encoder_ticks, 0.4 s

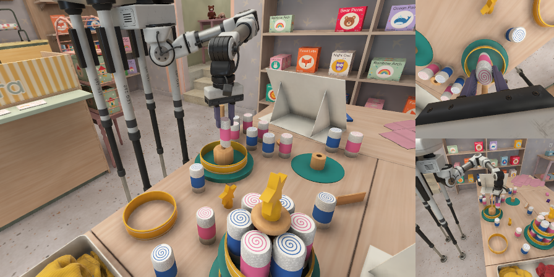R joints -43 104 92 120 79 82 -42, 644 -122 971, 0 0 -100, -55 -84 0, 33. Torso joints 674. Base. Camera 1026 -643 1274, -58 66 -49, 77 63 -6
1556,3230,3094,3408,2947,2977,1571,33,674,0,0,2048

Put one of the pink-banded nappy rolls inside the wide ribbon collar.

1526,3231,3122,3394,2955,2955,1414,30,674,0,0,2048
